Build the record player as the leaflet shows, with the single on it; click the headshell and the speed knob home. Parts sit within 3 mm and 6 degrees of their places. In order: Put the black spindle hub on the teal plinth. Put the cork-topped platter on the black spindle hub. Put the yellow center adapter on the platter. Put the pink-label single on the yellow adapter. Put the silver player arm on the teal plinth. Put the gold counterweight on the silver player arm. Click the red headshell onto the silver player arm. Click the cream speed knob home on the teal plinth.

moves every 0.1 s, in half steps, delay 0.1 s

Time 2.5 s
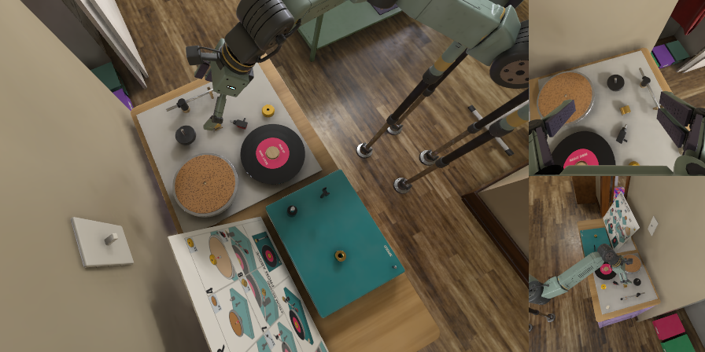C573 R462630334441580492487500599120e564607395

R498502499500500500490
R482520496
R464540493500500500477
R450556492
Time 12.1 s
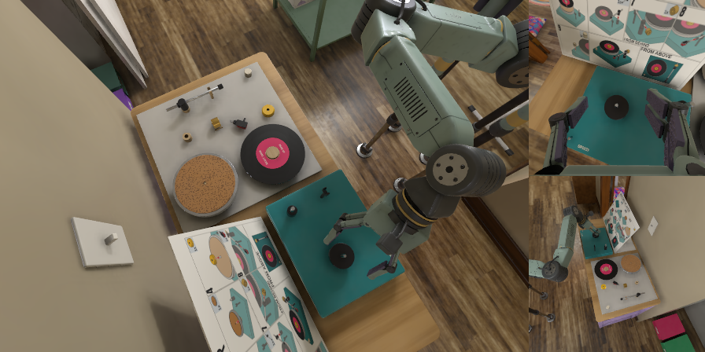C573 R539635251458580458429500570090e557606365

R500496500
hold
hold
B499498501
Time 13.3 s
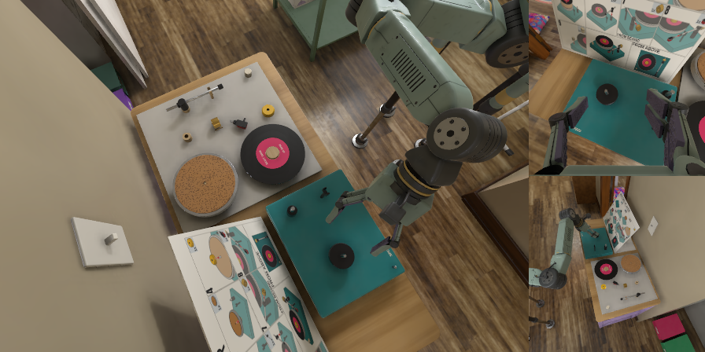C573 R541632264460580456426500567090e553605379

B479457516
B479457515
B480459515
B481461514
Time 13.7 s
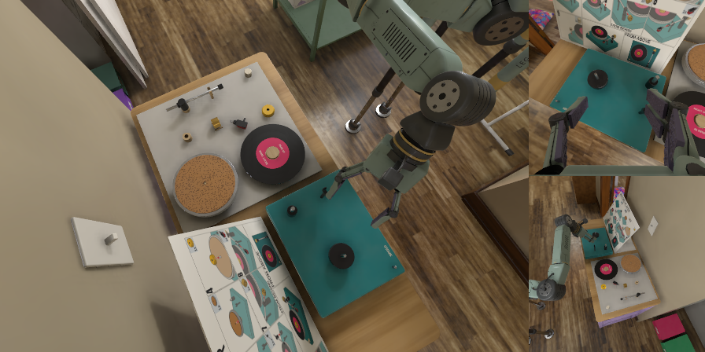C573 R541632276462580454423500564090e550605389

B483466513
B486471511
B489477509
B492483506
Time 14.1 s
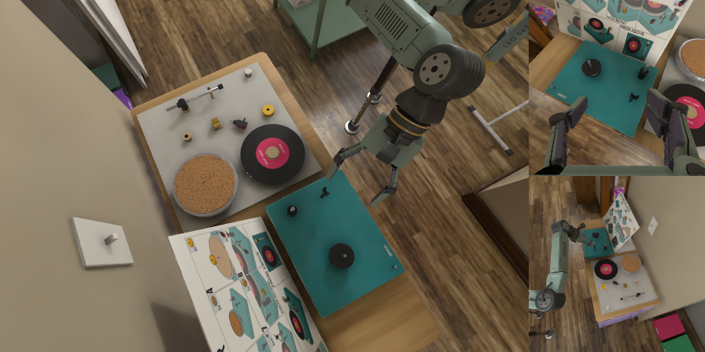C573 R542632286464580453421500561090e546605401

B495490503
hold
hold
hold
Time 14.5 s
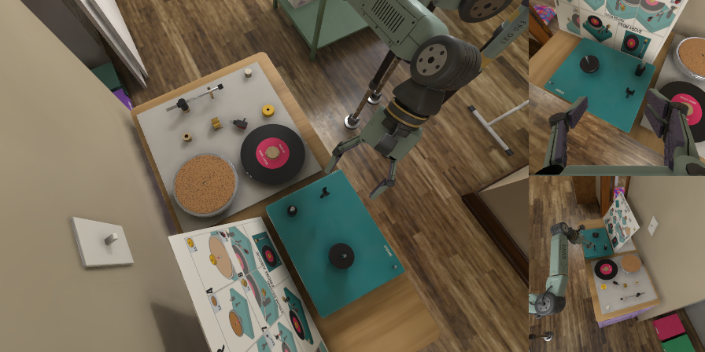C573 R542632288464580452420500560090e545605403

hold
hold
hold
R499506502500500496500e500498504
R496514503498500487500e500496516
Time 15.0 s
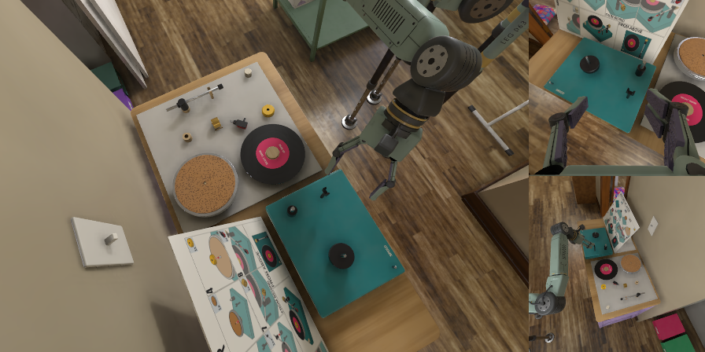C573 R542632288464580452420500560090e545605403

R490522506493502478500e501492528
R485528508490506468500e502490539
R476528512484510458500e504486552
R467522514478514452500e507484560
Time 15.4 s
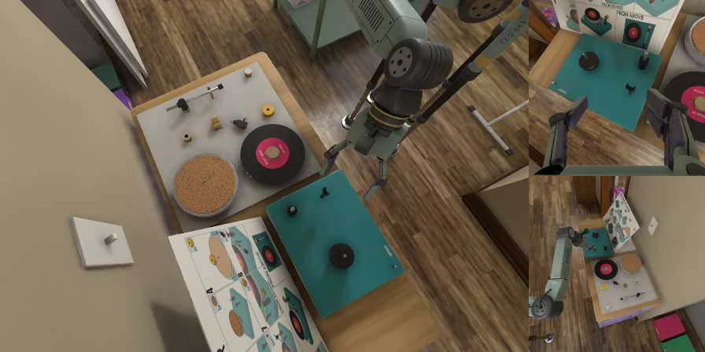C573 R540637289477583449423517562090e545603408

R450510517469522447500e511482569
R430494521463532446500e514480571
R401480529456542447500e519482576
R374464541450550453500e523478576
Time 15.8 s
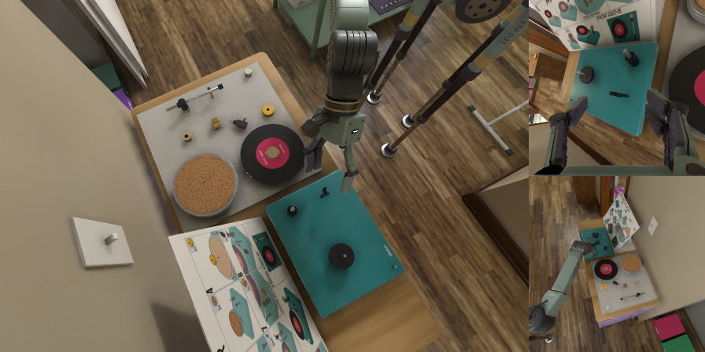C573 R528638293496574433449556565090e547599421

R352454557449558459500e524484574
R341450574450560467500e527482569
R338452588453560473500e527482560
R345456599460558481500e527482551
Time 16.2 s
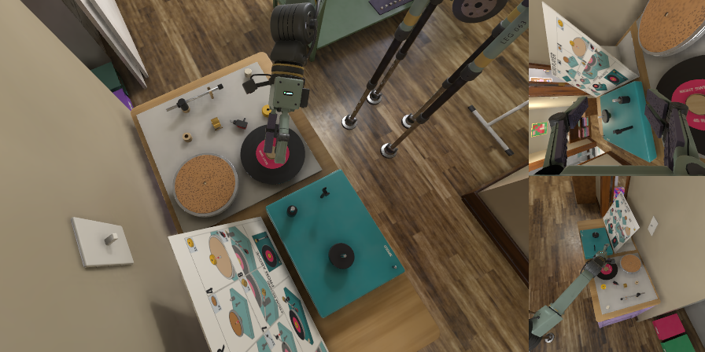C573 R498629305482549415493586551090e552596435

R372464595468550488500e521488541
R407476577477538492500e518490530
R441484550486524497500e512490516
R474494523
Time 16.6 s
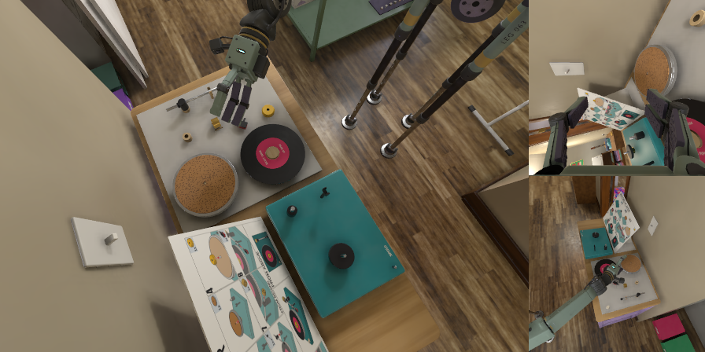C573 R473622324457533416515594529090e557593445

hold
hold
hold
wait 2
R501502498
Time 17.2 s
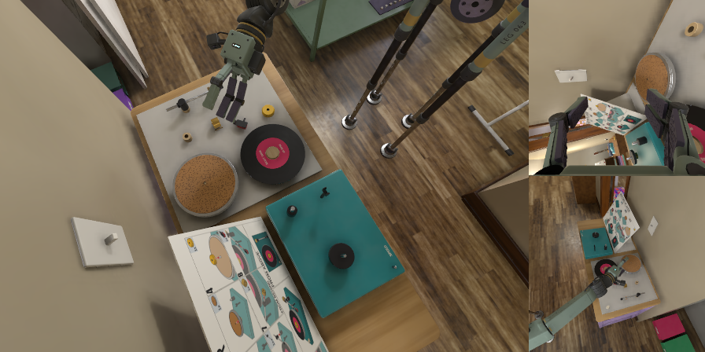C573 R472622325456533416515595529090e557592445

hold
hold
hold
R498524495
R495550488
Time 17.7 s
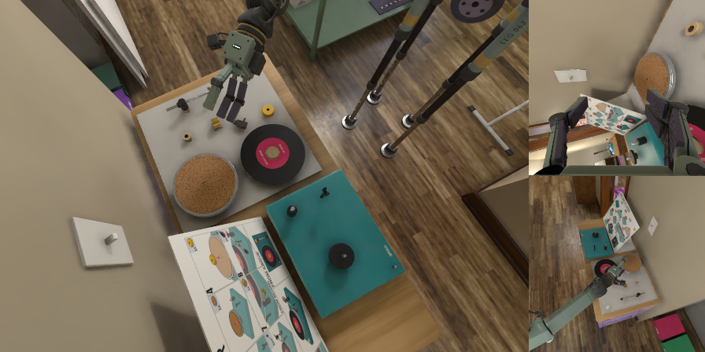C573 R472622325456533416515595529090e557592445

R492576482
R488586480
R488592480
R490586481
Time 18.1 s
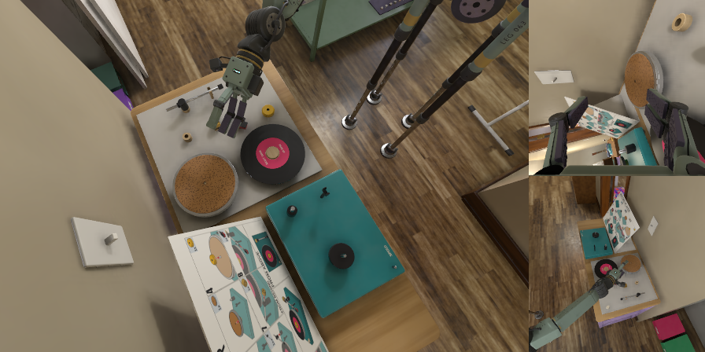C573 R470640320457533416515595529090e552604442

R492572485500502500500
R496556486
R497530494
hold
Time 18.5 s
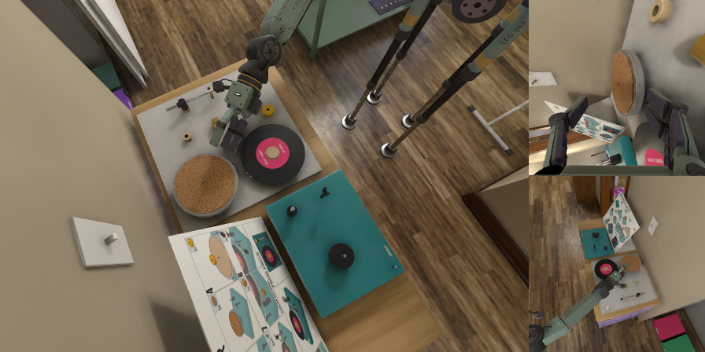C573 R469652318456533416515595529090e549610439

hold
hold
hold
hold
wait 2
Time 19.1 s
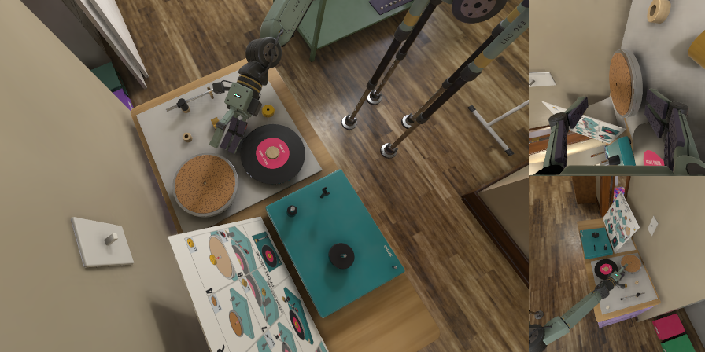C573 R469652318456533416515595529090e549611439

R499500502
hold
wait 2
R499502497
R497504494
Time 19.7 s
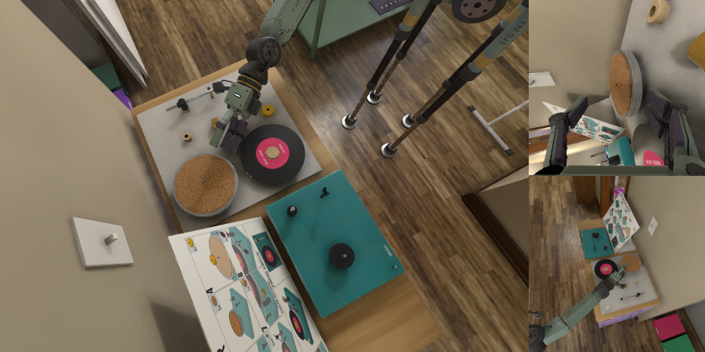C573 R468652318456533416515595529090e549611439

R496506491
R495508493497500501500
R497508494
R495508493
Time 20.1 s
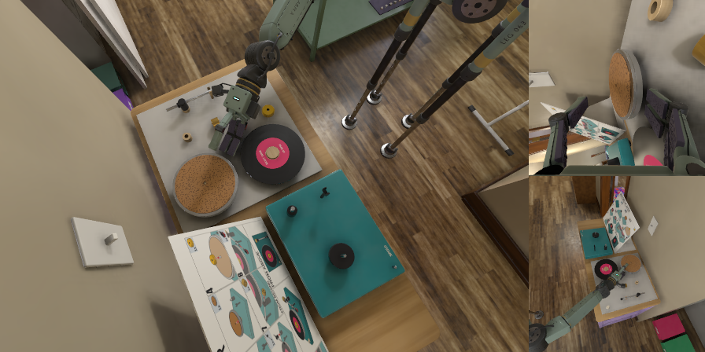C573 R468654316456532416515595528090e548613438

R496506491
R496506491
R495504488
R495502488
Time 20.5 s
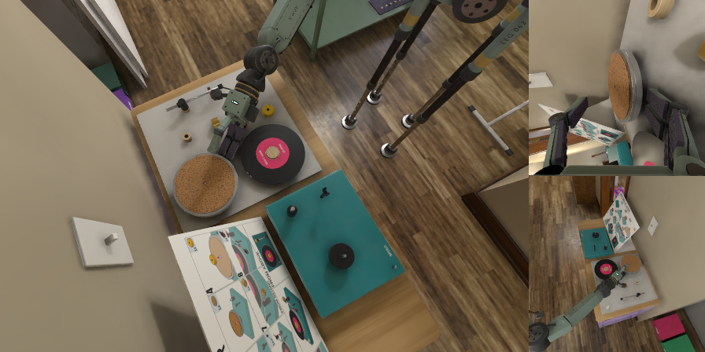C573 R467655315456531416515595528090e547615437

R494500490
R494500490
R496500491
R499500493
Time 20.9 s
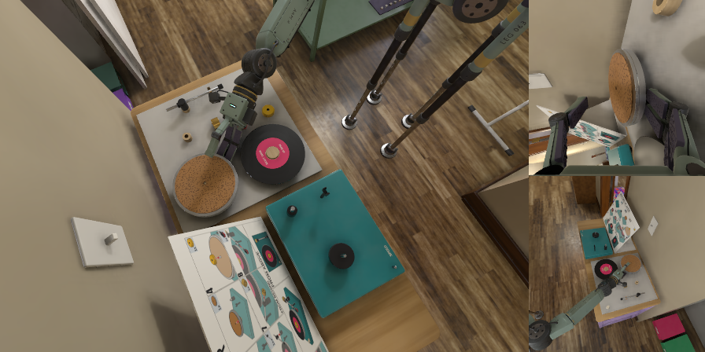C573 R465655312456531416515595528090e546616434

R498500499
hold
hold
R500496500490500506500
R500490500481500510500
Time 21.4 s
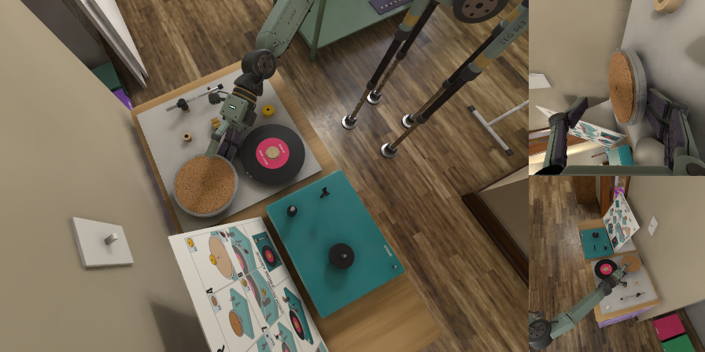C573 R465655312456531416515595528090e546617434

R500490500476500512500
R499490497477500513500
R494496490484500509500
R487498477491500504500
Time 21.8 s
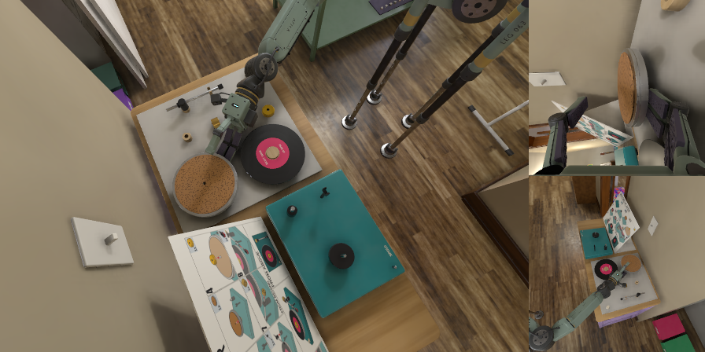C573 R465653312454515413507599513091e547635438

R485500469
R486504470498500499488
R492504480500500500500
R498508492503500499476
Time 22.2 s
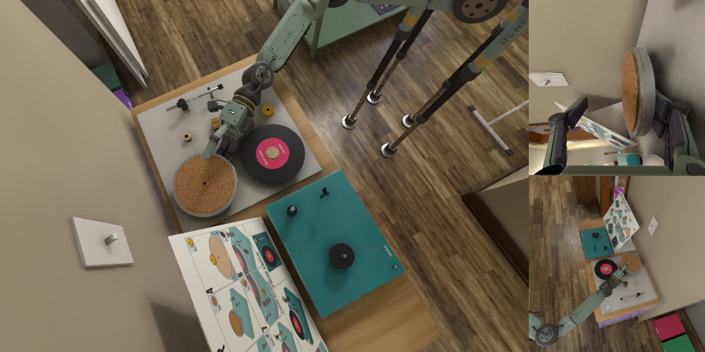C573 R462654307454513412506599511087e546639432

R500508500505500498500
R502508501506500497476
R503508504506500497500
R503508504506500497480
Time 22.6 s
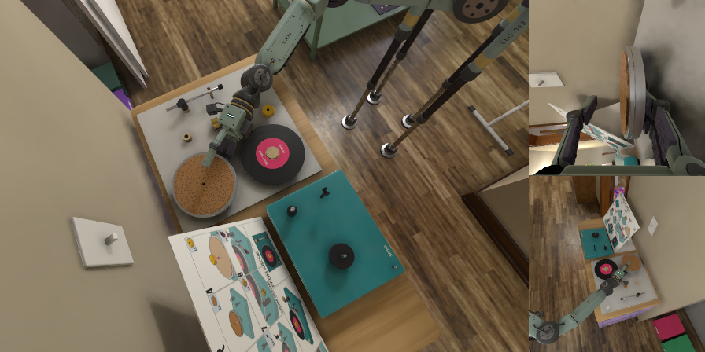C573 R462655306454516413507599514058e545636431

R502510505
R503508504504500497476
R501506503
R501502503503500499500
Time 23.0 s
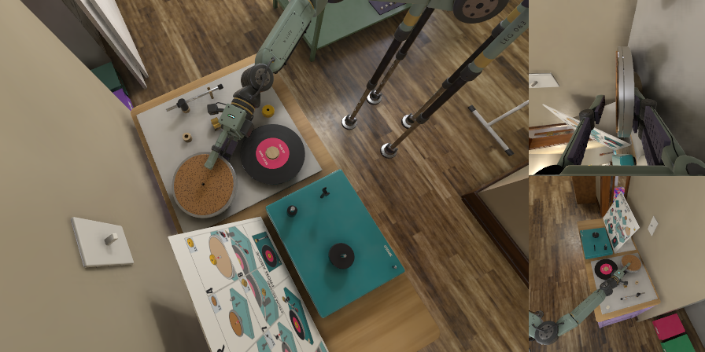C573 R463657307454520413509598518030e545632432

hold
hold
hold
R500500500500500500475
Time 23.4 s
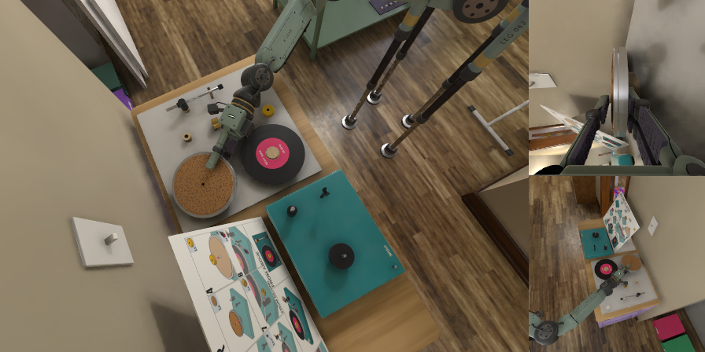C573 R463658308454521413510598518025e545631432

hold
hold
hold
hold
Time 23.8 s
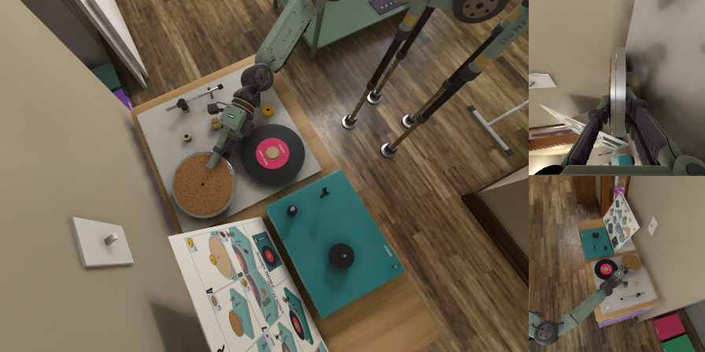C573 R463658308454521413510598518019e545631432

hold
hold
hold
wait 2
R502488501496500503500
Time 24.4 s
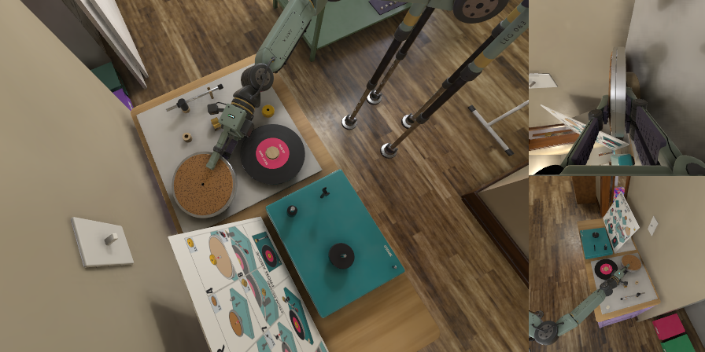C573 R463658307454520413509598518019e545632432

R502474501491500504500
R503458504487500507500
R503452506485500508500
R504446509482500508500
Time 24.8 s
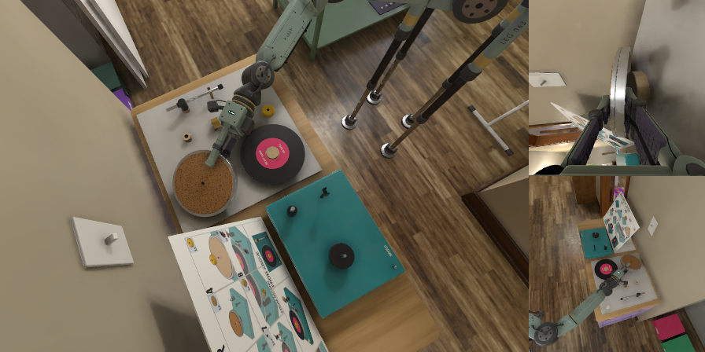C573 R463651308454513412506599511019e546635434

R510444512482500508500
R532448508487500507500
R557456503493502505500
R583458497493506505500
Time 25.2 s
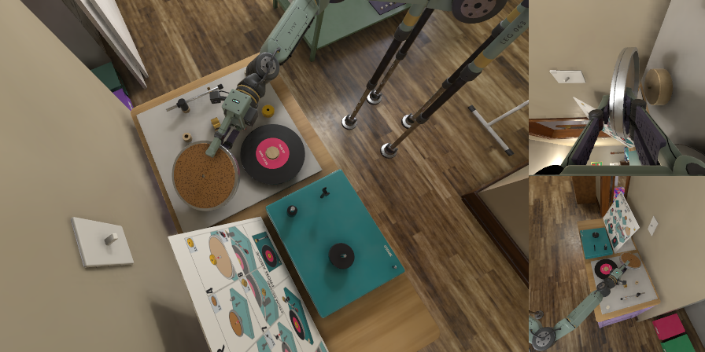C573 R469642310453504412502600503018e548634439

R594456498492510507500e512410533
R601454497488514510500e512408520
R600454495488516510500
R597460484488516510500
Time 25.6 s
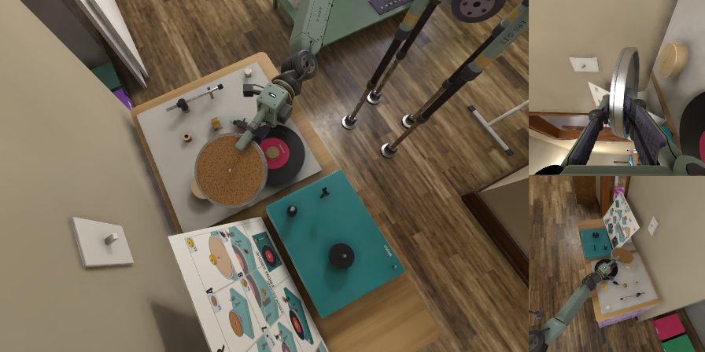C573 R487634309444496417497600498018e550619444

R595460471487516511500
R592466456485516510500
R590470441485518510500e473504420
R580480431487518511500e470514395
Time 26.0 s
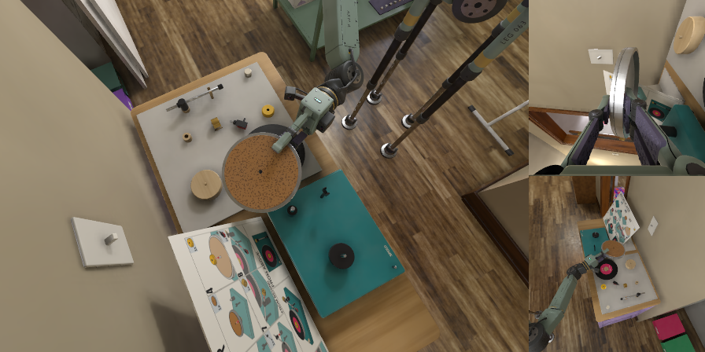C573 R508627302433485427489599490018e547610433

R579486424487516511500e472528378
R575498422488516510500e478540371
R577508423489514508500e487546371
R573522426492510507500e498548376
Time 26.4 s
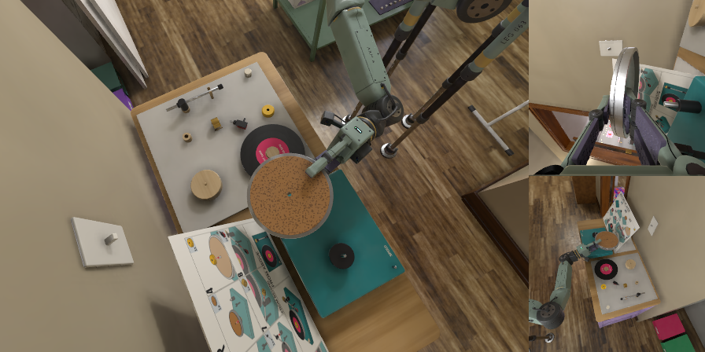C573 R522626288426477437482597486018e543614414

R573532426e507544384
R571538431498500504500e513540398
R572544432498498504500e519544404
R565542437e523538410
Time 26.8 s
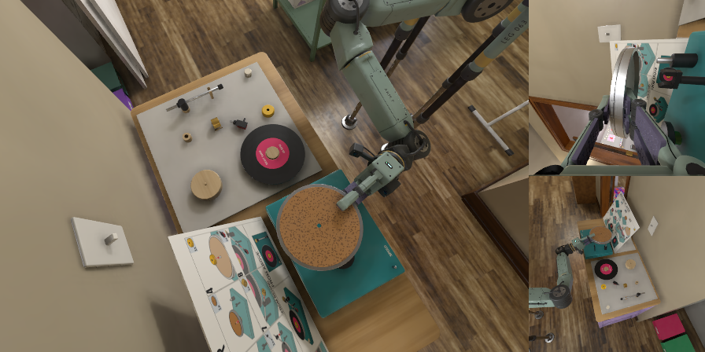C573 R537633273425474440479596484018e544623390

R562540438e529536416
R552532449e528530431
R540524463e522524450
R521514482e511510474
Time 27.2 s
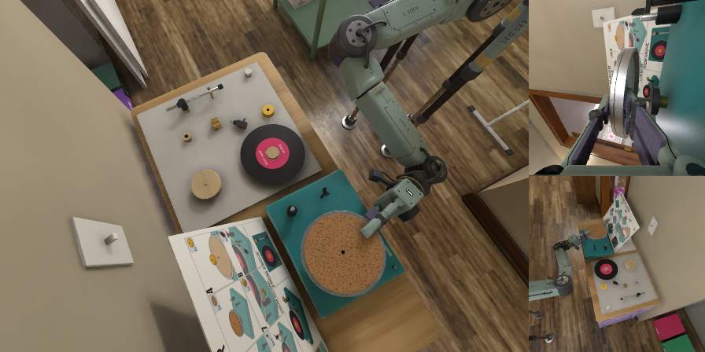C573 R549642261425473440479596483018e550632371

hold
R500494500
hold
hold
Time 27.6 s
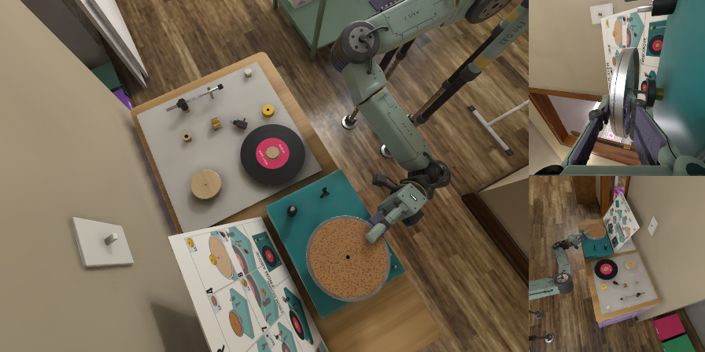C573 R550643260425473439479596483018e550632370

hold
R499500502
R499504502
R496506503
R497508501500502500500
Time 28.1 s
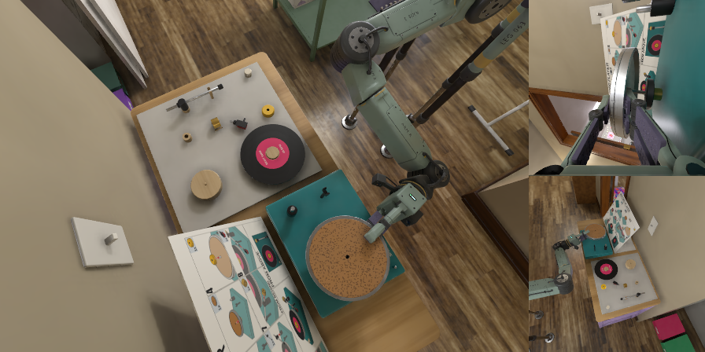C573 R550644260425473439479596483018e550632370

R499508502
R502508501
R499508502
R500508500
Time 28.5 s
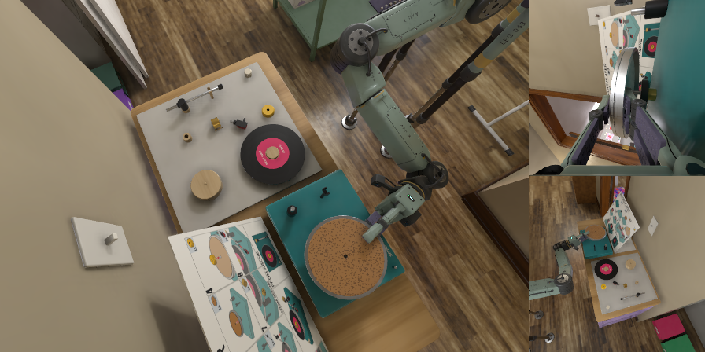C573 R550646260424474440480597484018e550634370

R500508500
R500506500
R500504500
hold
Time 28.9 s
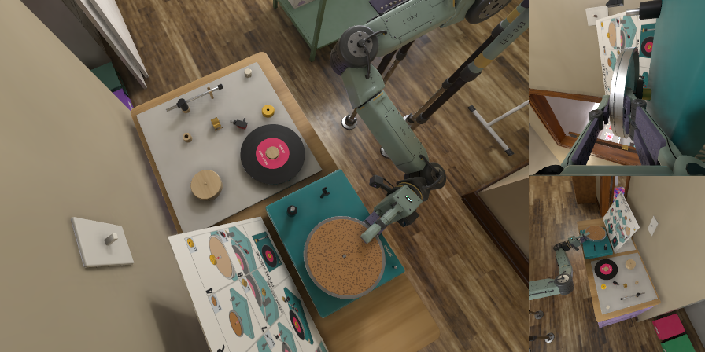C573 R550648260424474440480597484018e551635370

hold
hold
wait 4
R502500501503500495510
R503502499509500487514
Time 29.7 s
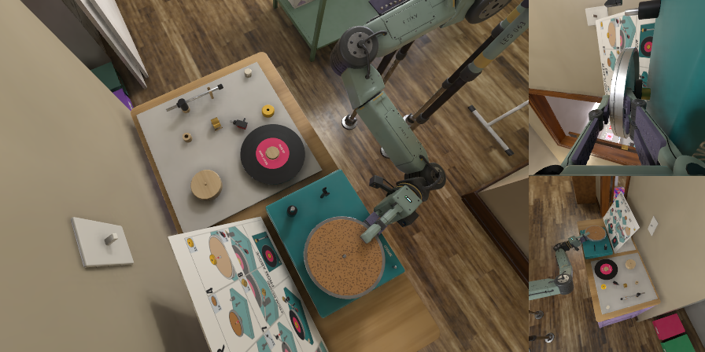C573 R550648260424475440480597485018e551635370

R503502499514500482500
R500506500518500480516
R498508499518500478500e494486511
R498508499519500476506e496484507
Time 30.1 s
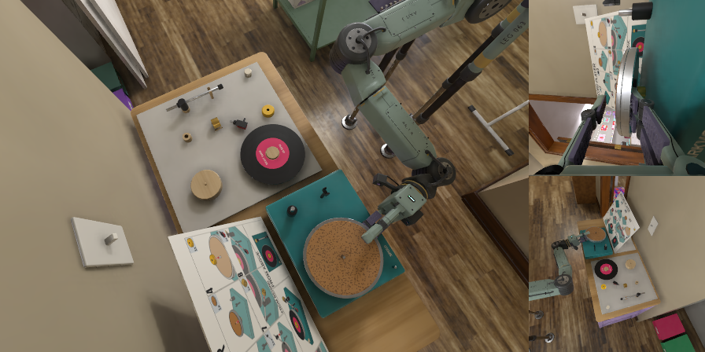C573 R550649260422489438491599493039e550634371

R502508501517500477500
R505510503514498482500
R513506509507498490500
R520502518503500495500
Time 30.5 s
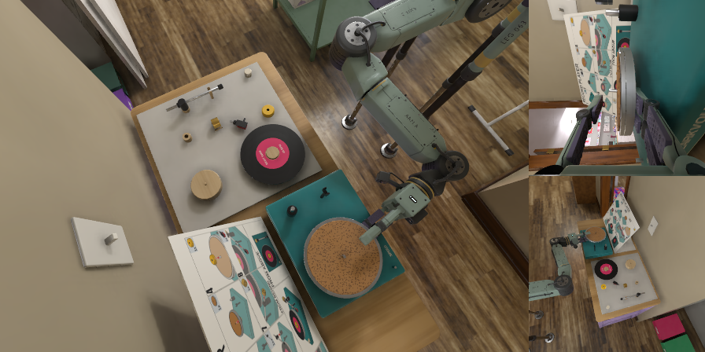C573 R550650260422508438506600505045e549632373

R530502525
R535500528
R539500530e502498496
R537498529
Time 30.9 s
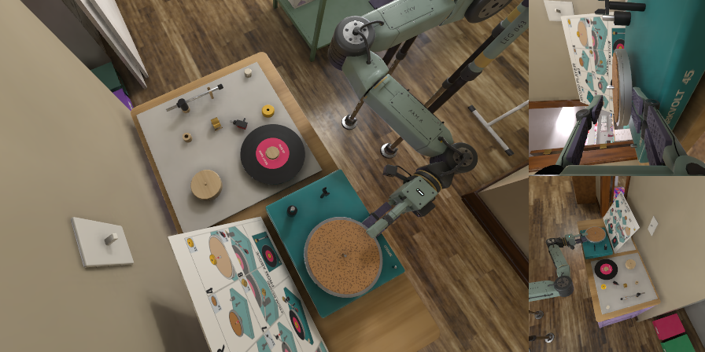C573 R557651265422511438509599506045e549632374

R522500518
hold
hold
hold
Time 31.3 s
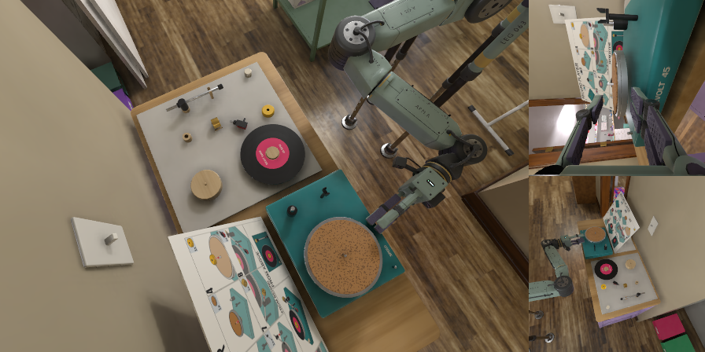C573 R561651269422511438509599506045e549632374

hold
hold
hold
R501502498
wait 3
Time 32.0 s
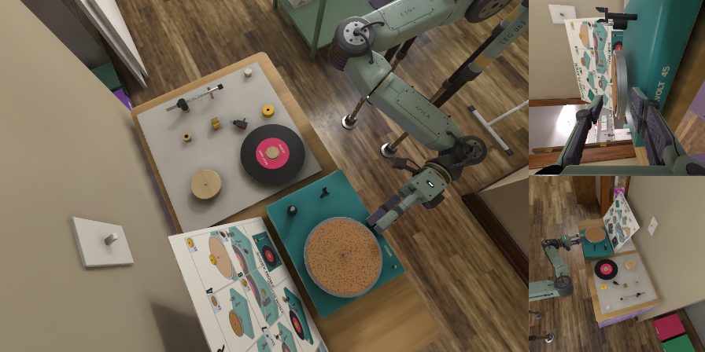C573 R561651268422511438509599506045e549633373

R481490524504500500500
R462480550512500502500
R445472570530498503500e469444588
R440472579547496500503e477420599
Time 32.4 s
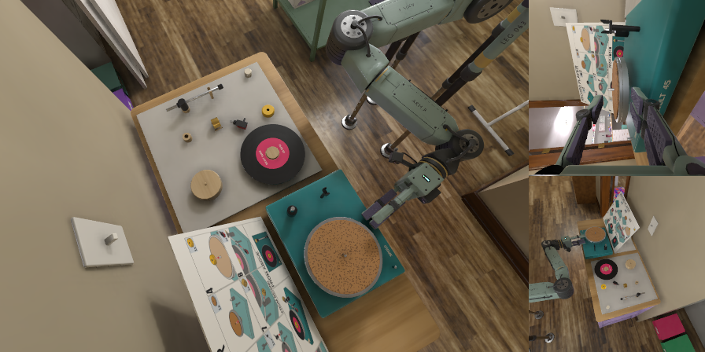C573 R557649273422513438508599510045e547631379

R434474585563492502500e484408611
R436482586572486500505e496408614
R433486587575482499500e507404615
R434496590574478497500
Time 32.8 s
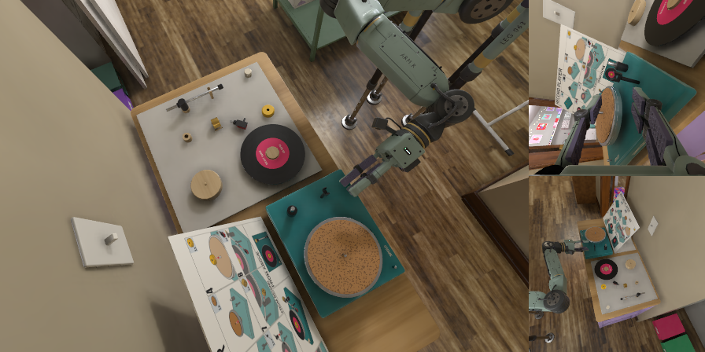C573 R544644290425536444505587550050e543613401

R431502588575472495500
R432508586572468493503e523454585
R433514587569464489500e519476571
R433520587566462487500e511500560
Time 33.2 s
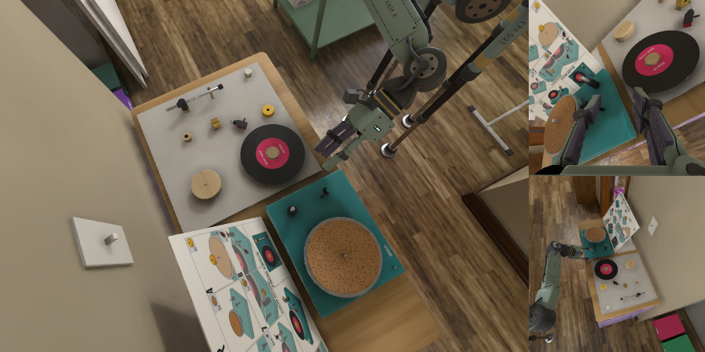C573 R530644308436565458494550586053e548598422

R432522586562458485500e509506548
R432526586557458483503e507504533
R434524585544464485500e507506533
R433524587531474489500e507512538
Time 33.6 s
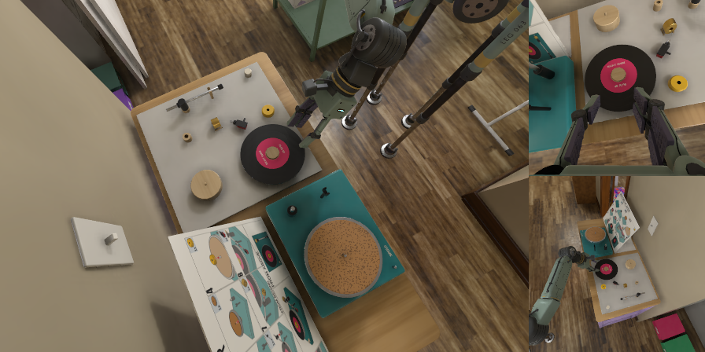C573 R517649326454585475470512595056e550599432

R434526585517486493500e510518546
R435524579e512520550
R446520567502498501500e512520545
R459516551e511516535
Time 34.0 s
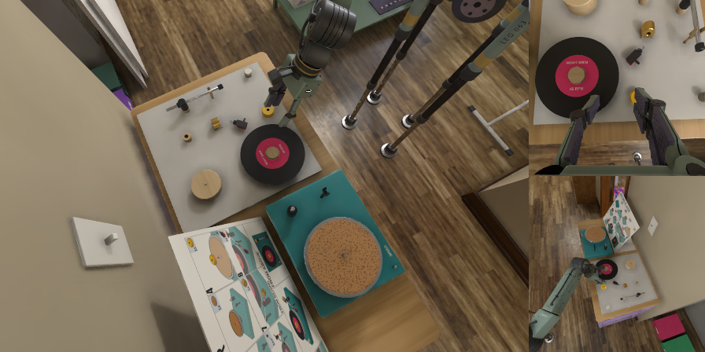C573 R503654344462591483459500591056e552602441

R478508529
hold
R500500500
hold
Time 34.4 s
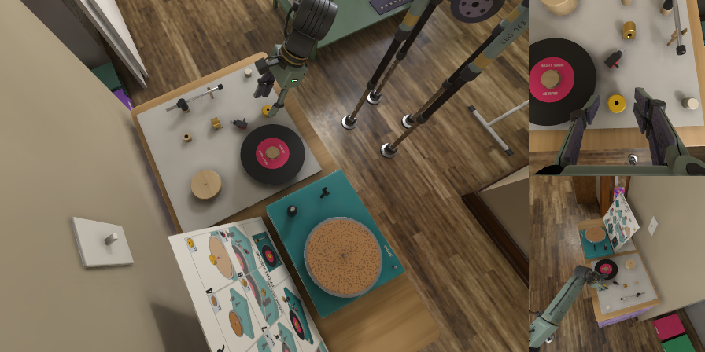C573 R498656351462591482459500591056e553604446

R500502500501500498497
R498506499505500491500
R498512499507500483500
R497522496508500481500
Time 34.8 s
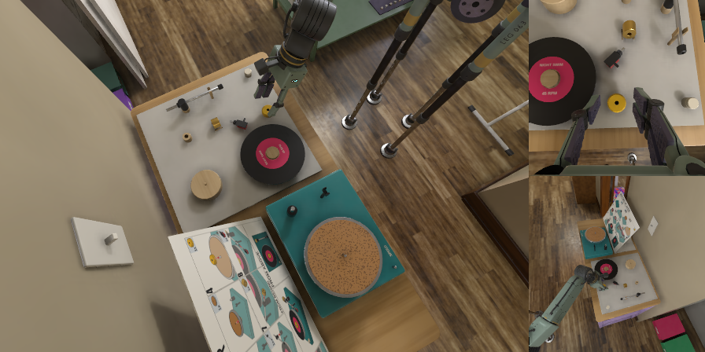C573 R498656351463592484459500591053e553604445

R498528499508500486500
R498528499
R500524500
R500516500
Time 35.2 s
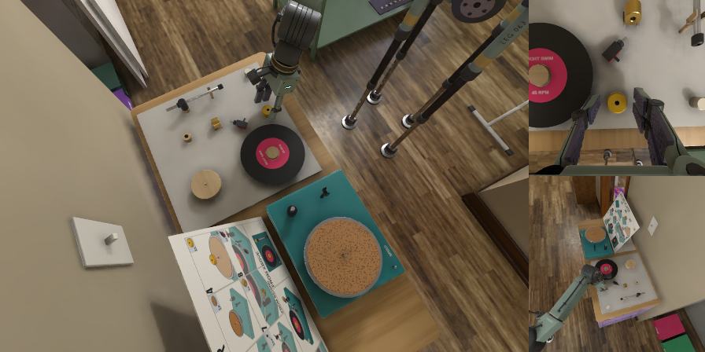C573 R497661350473596488458500591053e550607440

hold
R500500500
R500498500500500500479
hold
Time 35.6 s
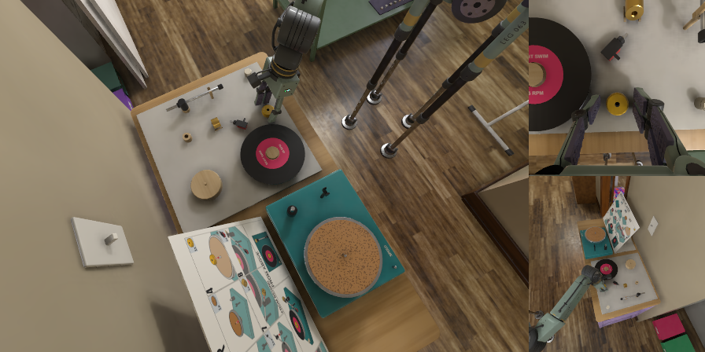C573 R497663350473595488459500591053e550608440

R500500500
hold
hold
hold
hold
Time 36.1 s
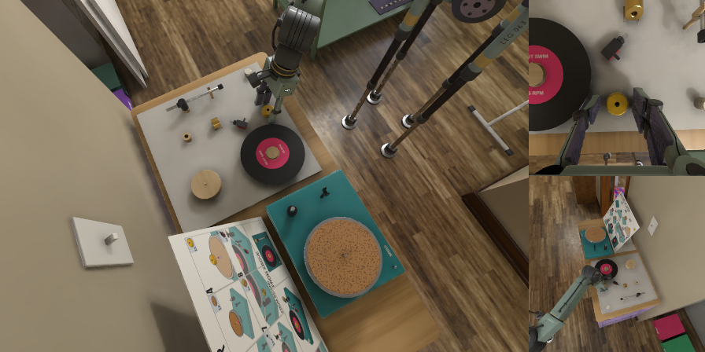C573 R497663350473595488459500591048e550608441

hold
hold
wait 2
R500500500498500499496
hold
